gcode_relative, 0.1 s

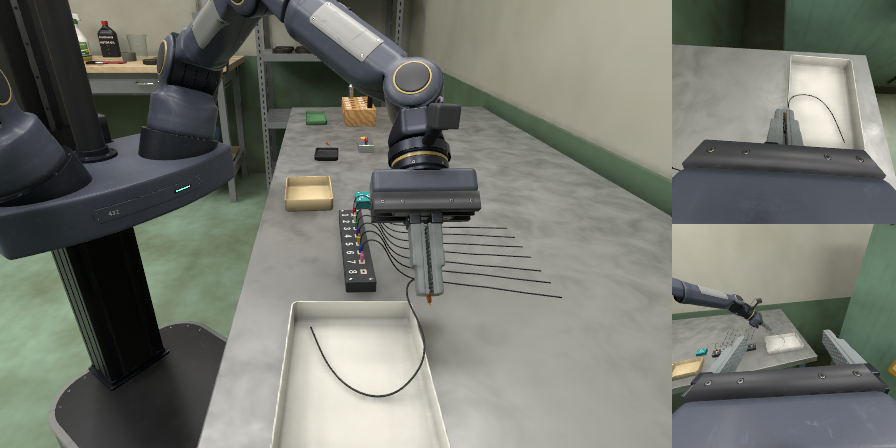R 343 -283 310, 92 38 -11, 38 -92 8, 110. L 734 -30 80, 42 -56 -72, -81 -59 -2, 3. Camera 862 -368 328, -52 72 -46, 81 59 0

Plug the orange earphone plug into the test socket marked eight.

T1 G91 G1 X-0.1 Y-0.4 Z-0.1
T2 G91 G1 X-8.0 Y0.7 Z6.1 A3.3 B2.2 C-0.2 S4.2
